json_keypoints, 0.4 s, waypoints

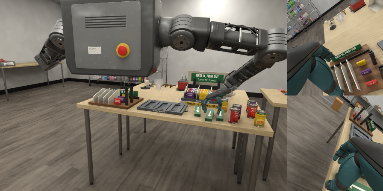R 409 -414 81, 1 1 -100, 20 98 1, 54, tips 15 12 124, 21 81 125, 4 81 125, -12 82 122. L 565 296 335, 0 0 -100, -100 0 0, 96, tips 15 12 123, 21 -106 124, 4 -106 125, -13 -107 122. Base. Camera -707 -290 431, 94 24 -24, 25 -97 0
{"right": {"points": [407.9, -414.8, 201.3, 401.1, -450.4, 81.0, 416.1, -378.0, 81.5], "thumb": [15.0, 12.2, 124.4], "index": [21.0, 81.2, 125.4], "middle": [4.0, 81.2, 125.4], "ring": [-12.4, 82.0, 121.8]}, "left": {"points": [564.5, 296.2, 454.5, 506.7, 296.2, 334.5, 622.7, 296.2, 334.6], "thumb": [15.0, 12.0, 123.1], "index": [21.1, -105.6, 124.2], "middle": [4.0, -106.2, 125.3], "ring": [-12.6, -106.9, 121.5]}, "base": [0.0, 0.0, 0.000]}

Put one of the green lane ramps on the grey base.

{"right": {"points": [407.1, -415.4, 200.8, 400.6, -451.1, 80.6, 415.4, -378.6, 81.1], "thumb": [15.1, 11.9, 124.4], "index": [21.0, 81.3, 125.4], "middle": [4.0, 81.1, 125.4], "ring": [-12.5, 81.8, 121.7]}, "left": {"points": [563.6, 295.5, 453.9, 505.6, 295.5, 333.9, 621.6, 295.5, 333.9]}, "base": [81.4, -12.0, 0.025]}
